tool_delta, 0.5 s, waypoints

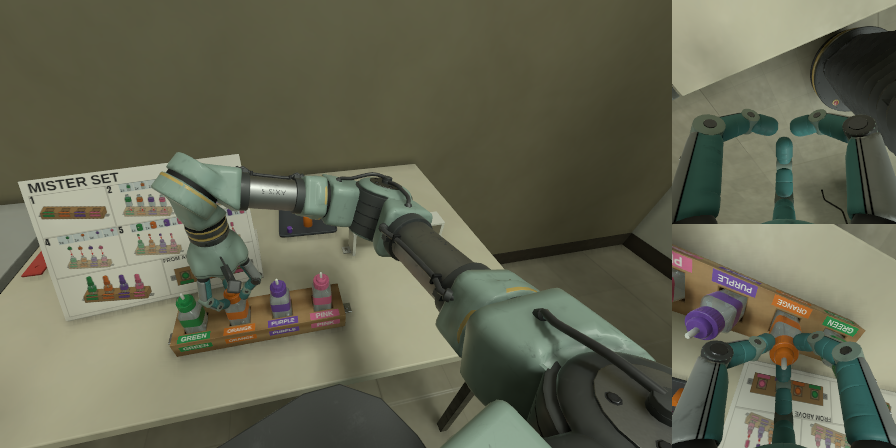R -193 454 339, 1 100 0, -100 1 -6, 25, tips 0 -19 146, 17 10 146, -20 11 146. L -438 366 84, 0 100 0, 94 0 35, 15, tips 0 16 132, 14 -8 132, -14 -8 132. Base. Camera 572, 0 64 77, 100 0 0

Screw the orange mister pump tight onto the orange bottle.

R500500500500501436507t500496500i504502500m496502500 L500500500500500500499t500500500i500500500m500500500 B500500500
